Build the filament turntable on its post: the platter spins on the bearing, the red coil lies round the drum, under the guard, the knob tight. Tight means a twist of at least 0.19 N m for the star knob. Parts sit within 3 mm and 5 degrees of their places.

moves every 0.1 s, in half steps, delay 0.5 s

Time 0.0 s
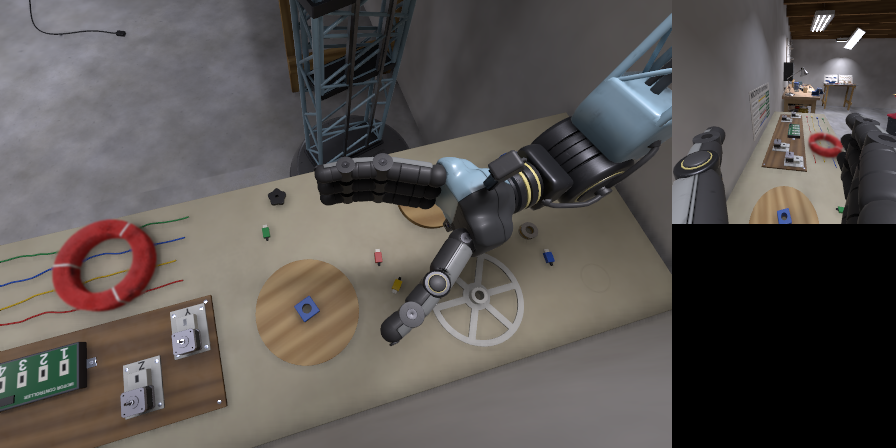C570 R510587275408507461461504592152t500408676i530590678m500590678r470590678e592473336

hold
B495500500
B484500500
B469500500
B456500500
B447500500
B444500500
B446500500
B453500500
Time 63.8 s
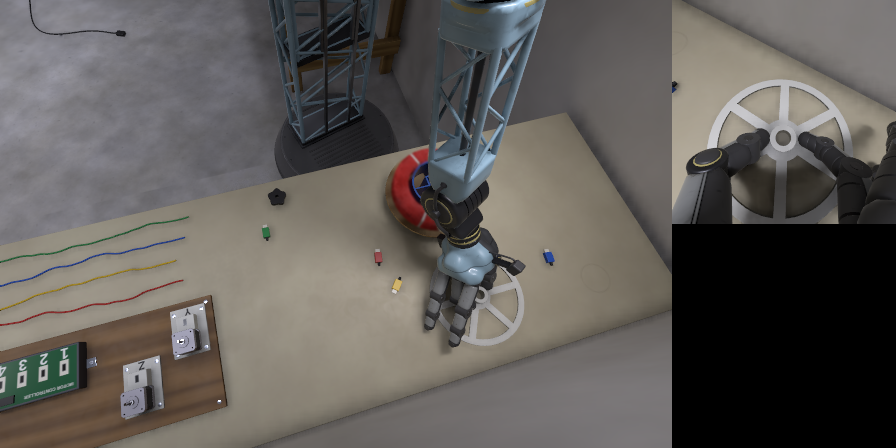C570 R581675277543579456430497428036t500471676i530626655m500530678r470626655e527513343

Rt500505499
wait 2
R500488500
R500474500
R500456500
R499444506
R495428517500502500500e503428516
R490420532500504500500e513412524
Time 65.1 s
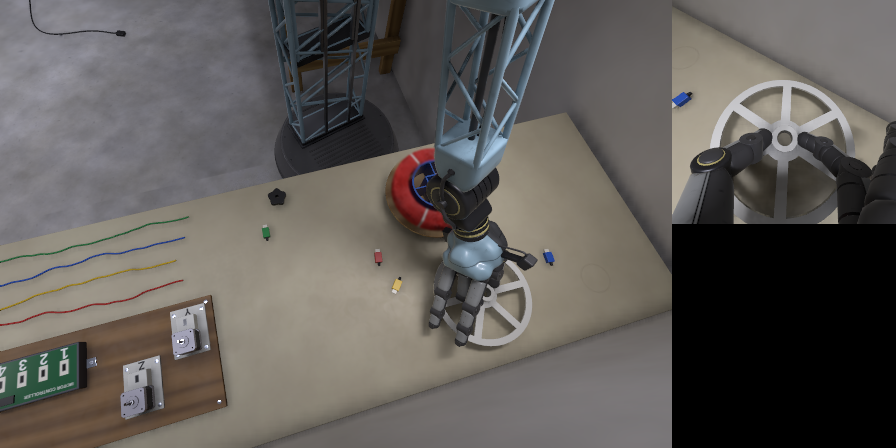C570 R581662279543579455430497429032t500472676i530626656m500528677r470626655e526500345

R469468595502514500500e534448530
R468480600502516500500
R468492600500516500500
R468500598500514500500
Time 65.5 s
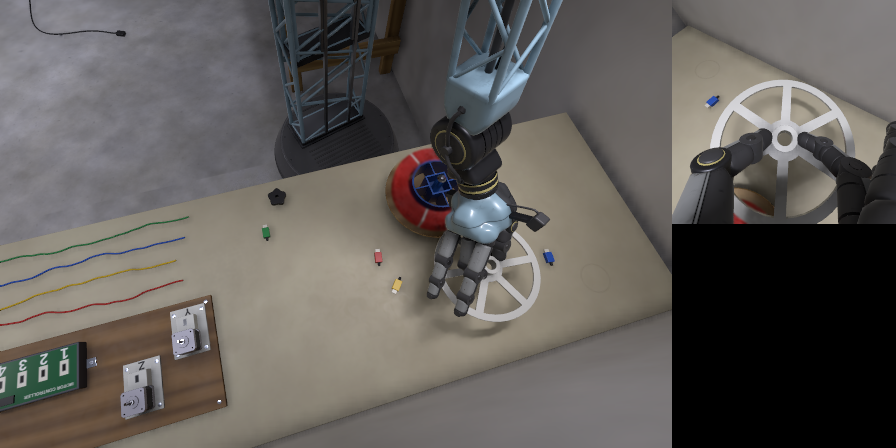C570 R576646293539578452425497434032t500472676i530626656m500528677r470626655e532481352

R473506591500512500500
R475508580500512502500e527510503
R478510567500510502500e525514501
R484510554500508500500e518516497
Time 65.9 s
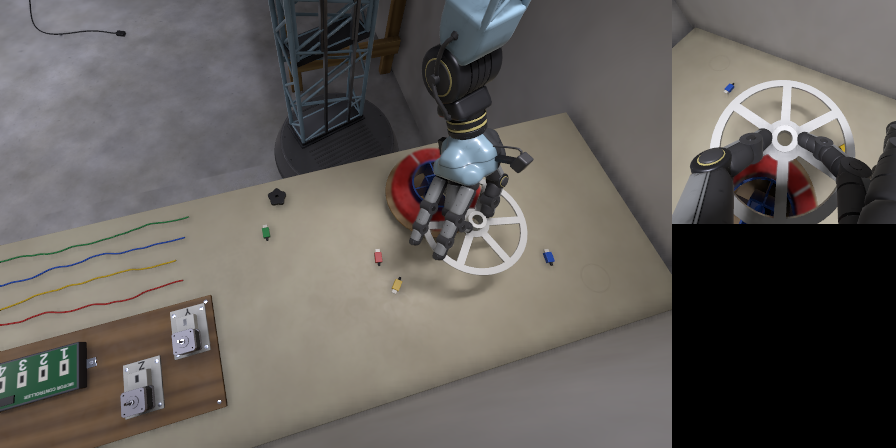C570 R569641314534578448418497443032t500472676i530626656m500528677r470626655e539472358

R487508537502506500500e509512496
R492504522
R498502511500502500500
R499502506
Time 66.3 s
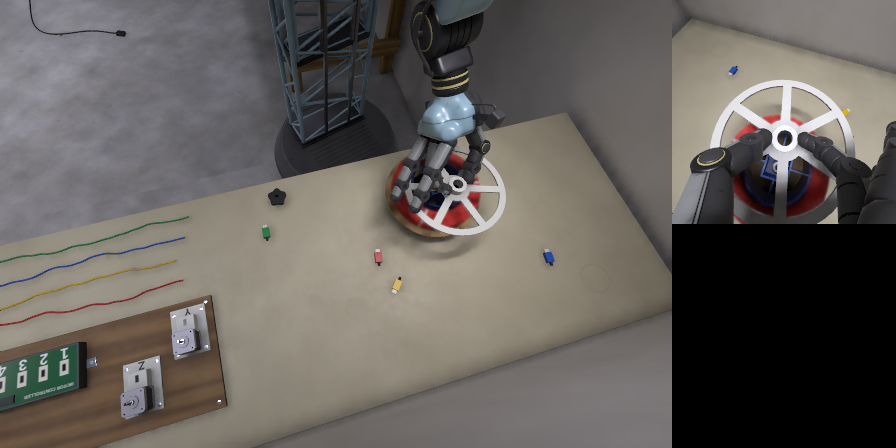C570 R563642332529578445413497450032t500472676i530626656m500528677r470626655e544473359

hold
hold
hold
hold
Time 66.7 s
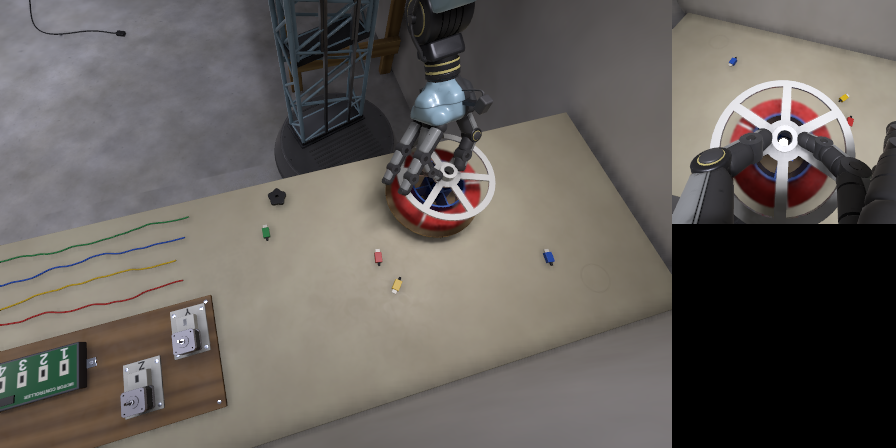C570 R561644337527578444412497453032t500472676i530626656m500528677r470626655e545475358

hold
R498504500502500498500
R496510501
R496514501502500498500
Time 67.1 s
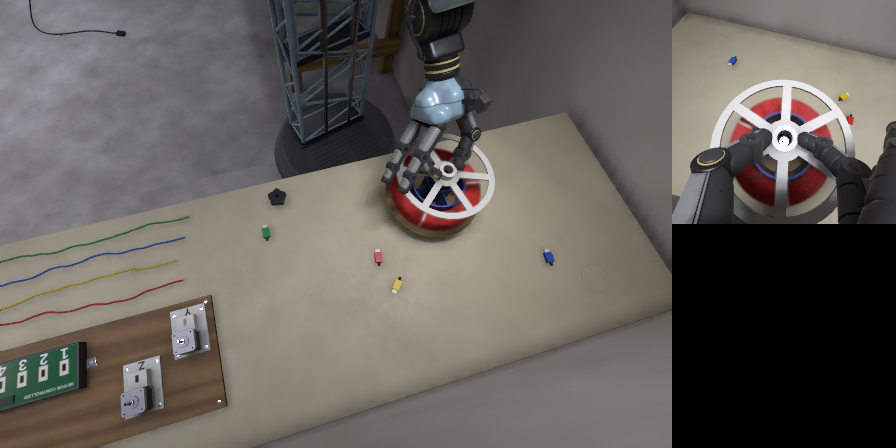C570 R561644338527578444412497453032t500472676i530626656m500528677r470626655e545475358

R498518500
R500520500
R500520500
R500518500
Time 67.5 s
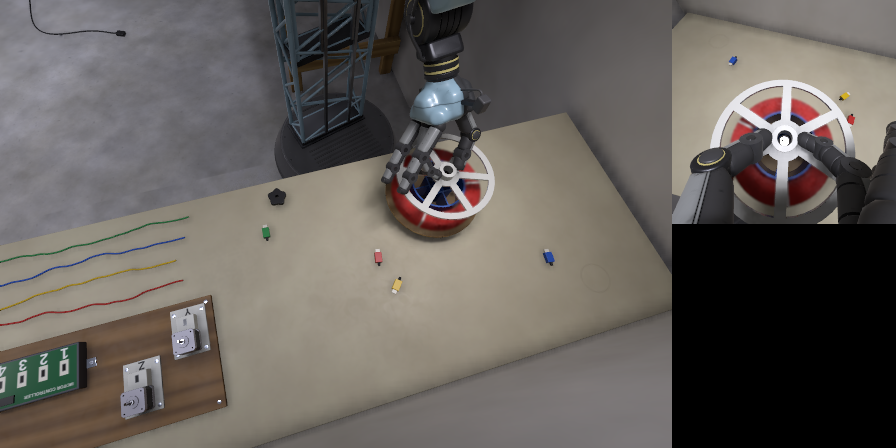C570 R561645338528579445412499453032t500472676i530626656m500528677r470626655e544477357

R500518500
R500518500
R500518500
hold
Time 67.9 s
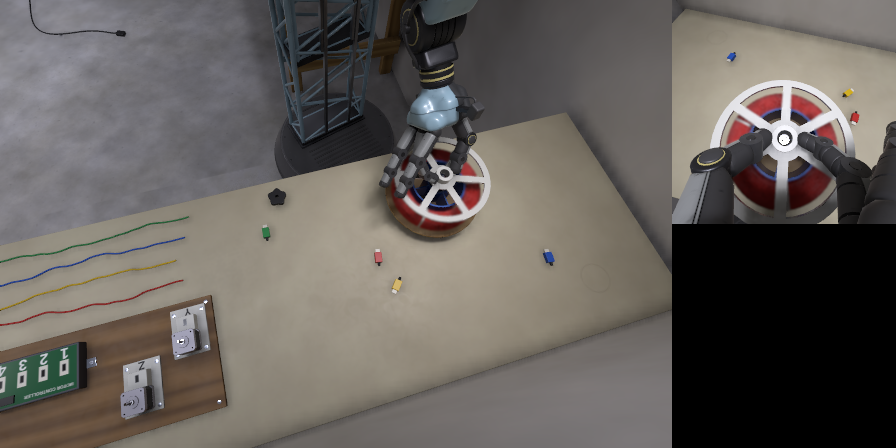C570 R560649338528579445412499453032t500472676i530626656m500528677r470626655e544481355

hold
hold
hold
Rt500502499m500497499
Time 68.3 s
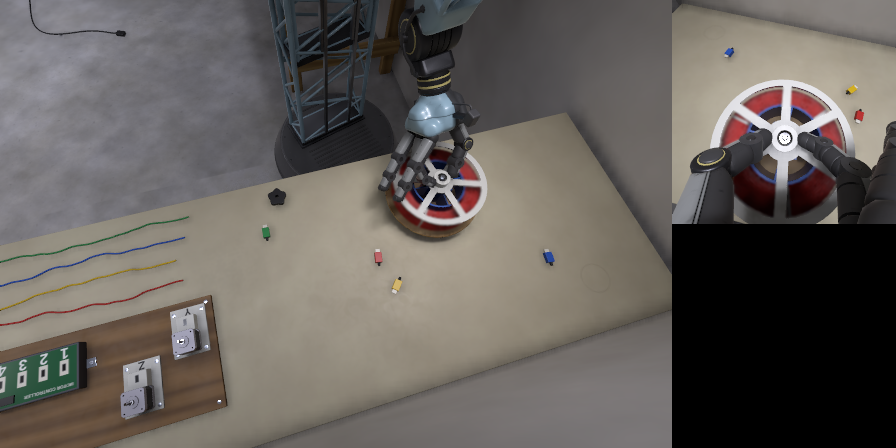C570 R561653338528579445412499453032t500472676i530626656m500528677r470626655e544486353

Rt500501500m500499500
Rt500499500m500501500
R500502500t500499500
Rt500499500m500501500
R500498500t500498500m500502500
R500486500t500494500m500506501
R498470500500498502500t500489499m500511501r500499501
R484456499498490511500i500499501m500509501e511446526
R467450498498480521500m500505501
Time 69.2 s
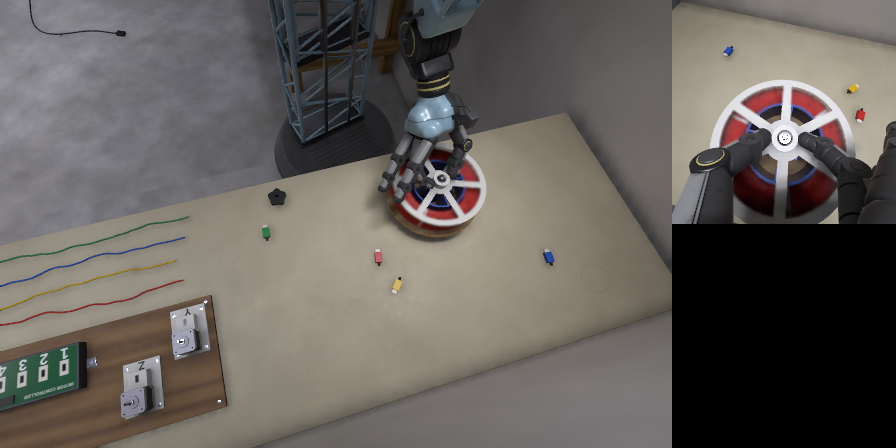C570 R560654338528579445412499453034t500471677i530626656m500529676r470626655e544486353

R451460499498470531500t500497500r500499501
R436476496497464539500m500499500
R430486497500458543500
R432490495502456542500m500499500
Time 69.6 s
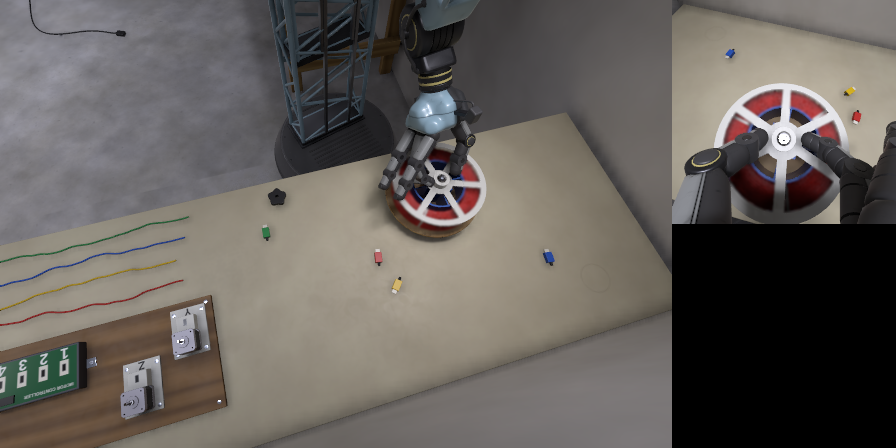C570 R559648338527579445413496451051t500463676i530626656m500537677r470626656e545479356

R430492495504456542500e537486521
R428494495504456540500e534494516
R428500495505454538500e524500510
R426504496509452535500e517508503
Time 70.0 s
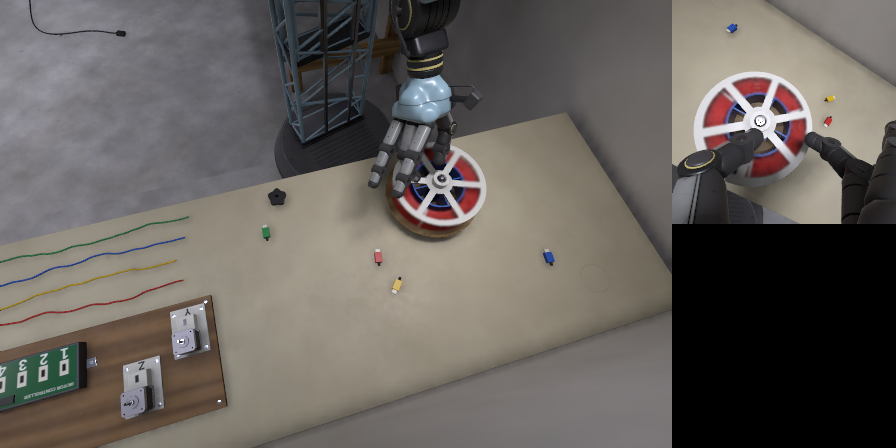C570 R546642337520585450434474430055t500460676i530625657m500538678r470625657e550469363

R428508495510450533500e507510497
R428512495512450530500e500516490
R426516496514450528500e495522485
R426516496513450526500e488524482
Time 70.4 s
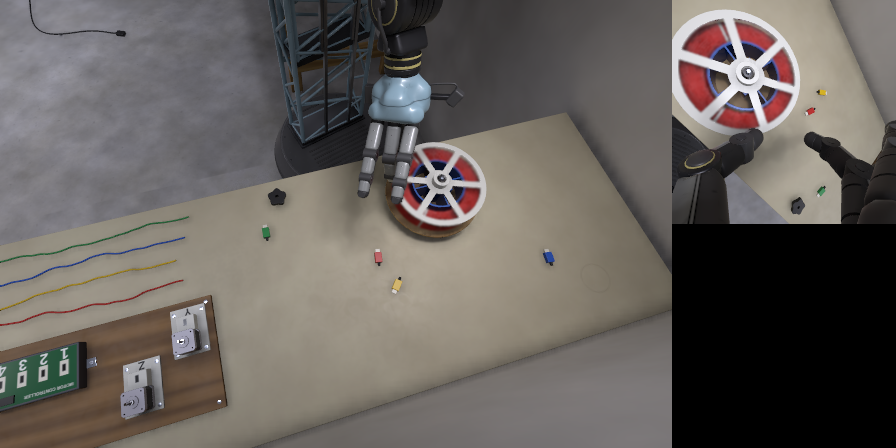C570 R530641336510590458472462412055t500460676i530625657m500538678r470625657e555468366

R426520496515448524500
R426522496514446522500
R424522494516446517500
R426524496517446515500e464534472
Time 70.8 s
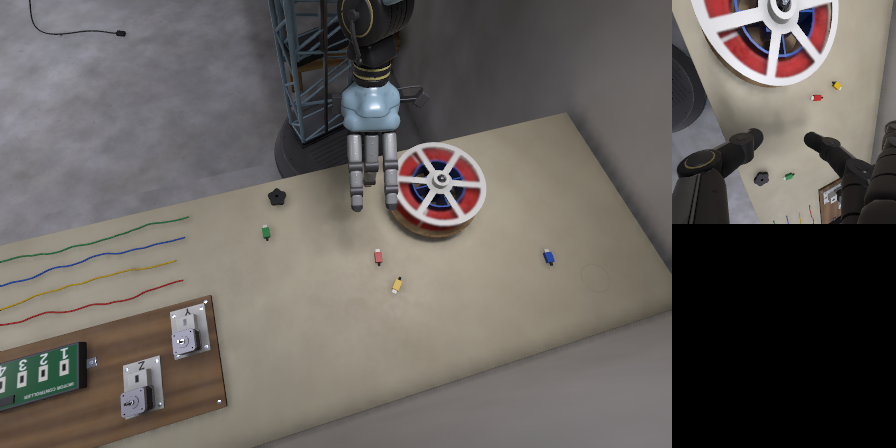C570 R514643335504595468516468407055t500460676i530625657m500538678r470625657e555471364

R422526497517444513500e466540472
R426530496516444509500e462544471
R426530496516446507500e460548471
R428528495515448503500e460550473
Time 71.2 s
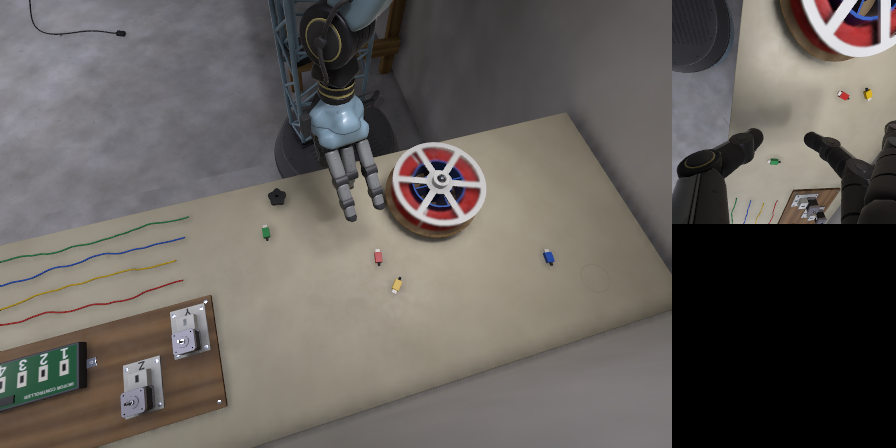C570 R498648335499598479557483420055t500460676i530625657m500538678r470625657e548477358

R438526498515454501500
R449522498512462500500
R465516499506474499500
R478508500504484499500
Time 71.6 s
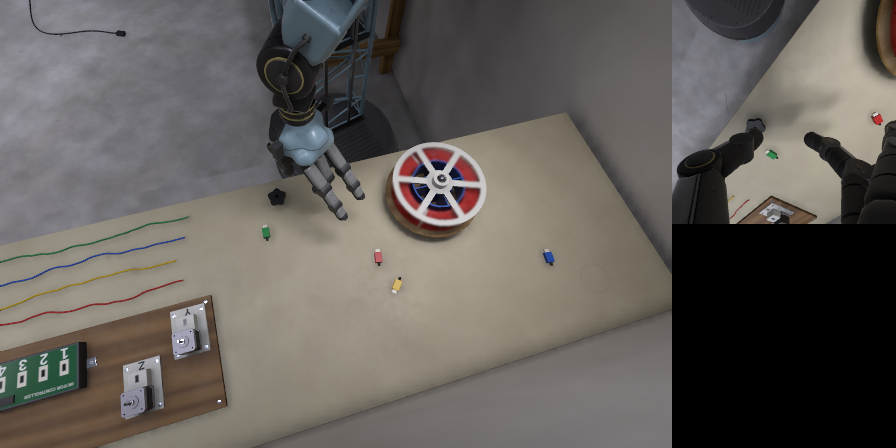C570 R481655334498600491586497450055t500460676i530625657m500538678r470625657e540487352

R490504500
R496502499500498502500
hold
hold
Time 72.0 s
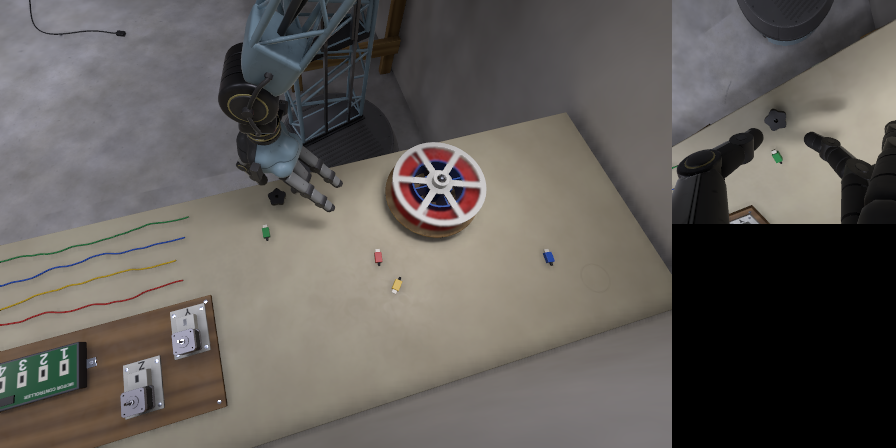C570 R469660333500600499597499477055t500460676i530625657m500538678r470625657e533495348

R500500502500500500500
hold
R500500500
hold
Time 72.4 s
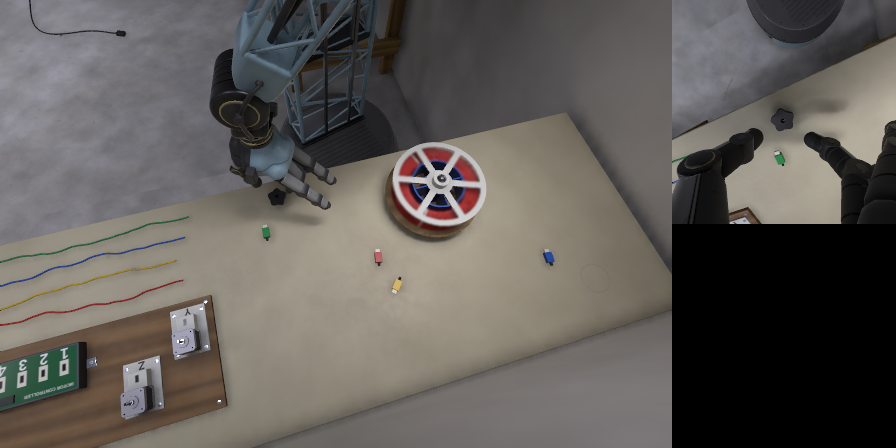C570 R468660333500600500598500481055t500460676i530625657m500538678r470625657e533496347

hold
R500512502500498500500
R498526502
R498540502500498500500
R498548502500496500500
R499546504
R500538502
R500528500
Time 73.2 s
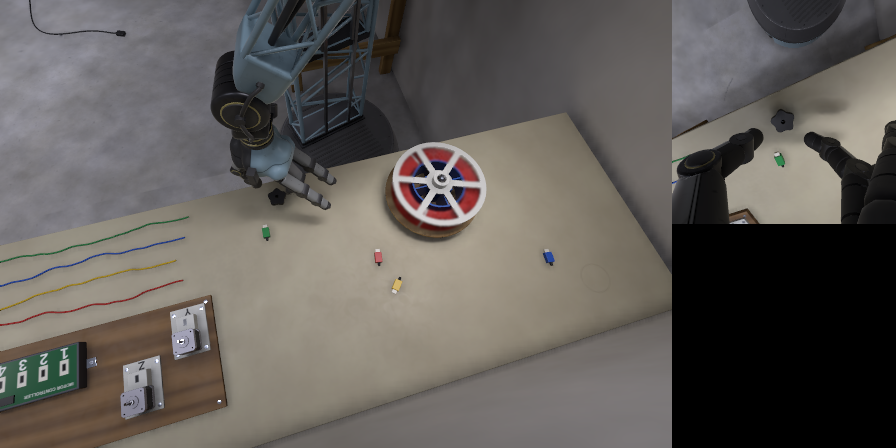C570 R468663334500600500598500482055t500460676i530625657m500538678r470625657e532499346

R500520500
hold
hold
hold
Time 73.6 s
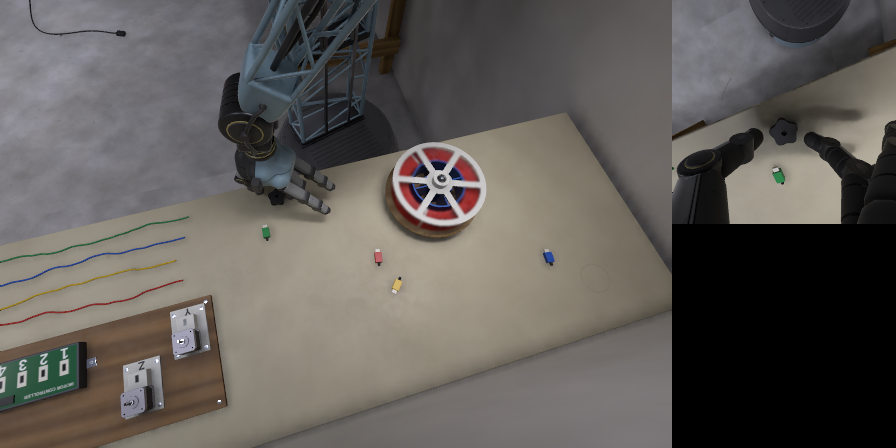C570 R468673334500600500599500484055t500460676i530625657m500538678r470625657e530507344

hold
Rt500504500m500497500
R500500500t500505500m500495500
Rt500505500
